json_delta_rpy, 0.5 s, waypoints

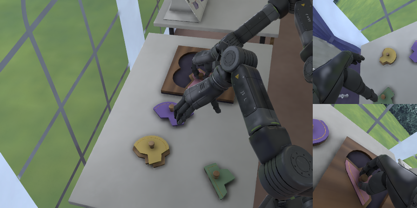R 426 -484 839, 4 -5 -100, 86 -51 6, 12, tips 15 29 125, 24 58 126, 6 55 126, -10 42 58, -22 41 53. L 498 -76 1078, 0 0 -100, -100 0 0, 96, tips 15 12 123, 21 -106 124, 4 -106 125, -13 -107 122, -28 -104 102. Base. Camera 602 637 1905, 1 -68 -73, -99 8 -9

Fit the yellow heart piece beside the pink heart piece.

{"right": {"position": {"x": 0.5, "y": 0.5, "z": 2.3}, "rotation": {"roll": 0.0, "pitch": -0.1, "yaw": 0.0}, "grip": 0.37, "thumb": {"thumb_x": -0.1, "thumb_y": -8.9, "thumb_z": 0.1}, "index": {"index_x": -0.7, "index_y": 12.3, "index_z": -0.9}, "middle": {"middle_x": 0.0, "middle_y": 16.6, "middle_z": -0.8}, "ring": {"ring_x": 0.0, "ring_y": -1.0, "ring_z": 5.0}, "little": {"little_x": 1.0, "little_y": -2.0, "little_z": 5.0}}, "left": {"position": {"x": -0.2, "y": -0.2, "z": 0.1}}, "base": {"forward": 0.0, "left": 0.1, "turn_left": 0.0}}
